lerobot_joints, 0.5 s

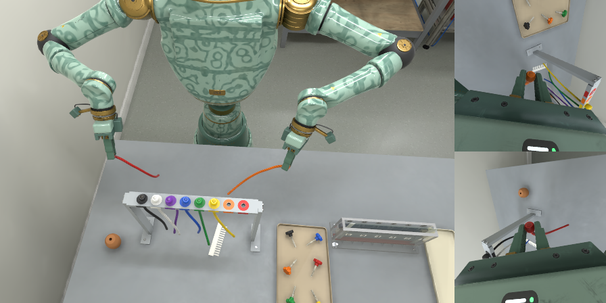R joints 40 67 -45 130 76 -93 -21, 440 -303 295, 52 2 -85, -83 -23 -51, 18. L joints 76 69 -91 129 73 -69 -30, 426 245 270, 45 -20 -87, 76 -43 49, 18. Torso joints 443. Base. Camera 887 95 1109, -51 -4 -86, -7 100 0
{"right_j1.pos": 40.0, "right_j2.pos": 67.3, "right_j3.pos": -44.8, "right_j4.pos": 129.8, "right_j5.pos": 75.7, "right_j6.pos": -92.7, "right_j7.pos": -21.2, "right_grip.pos": 17, "left_j1.pos": 76.4, "left_j2.pos": 68.8, "left_j3.pos": -91.0, "left_j4.pos": 129.4, "left_j5.pos": 72.8, "left_j6.pos": -69.1, "left_j7.pos": -30.4, "left_grip.pos": 17, "t1.pos": 443.0, "forward.pos": 0.0, "left.pos": 0.0, "turn_left.pos": 0.0}

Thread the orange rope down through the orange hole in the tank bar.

{"right_j1.pos": 57.1, "right_j2.pos": 58.8, "right_j3.pos": -47.4, "right_j4.pos": 130.0, "right_j5.pos": 89.3, "right_j6.pos": -108.0, "right_j7.pos": -51.8, "right_grip.pos": 0, "left_j1.pos": 87.0, "left_j2.pos": 63.9, "left_j3.pos": -88.0, "left_j4.pos": 129.4, "left_j5.pos": 84.0, "left_j6.pos": -80.5, "left_j7.pos": -54.7, "left_grip.pos": 0, "t1.pos": 443.0, "forward.pos": 0.0, "left.pos": 0.1, "turn_left.pos": 0.0}
